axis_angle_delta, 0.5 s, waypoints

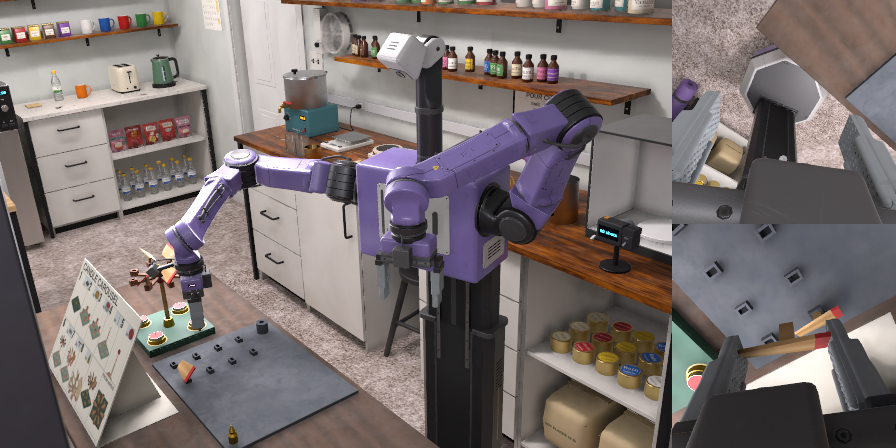R 488 -398 163, 0 0 -100, 62 78 0, 63. L 424 183 357, 0 0 -100, 25 -97 0, 94. Base. Camera 1396 832 987, -71 -60 -38, -62 78 -7

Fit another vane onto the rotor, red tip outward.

right position: -1.0 -7.2 8.8; rotation: 0.00 0.00 -1.00 36.5; gripper: 5.2
left position: 0.0 0.0 0.0
base: 0.0 0.0 0.0
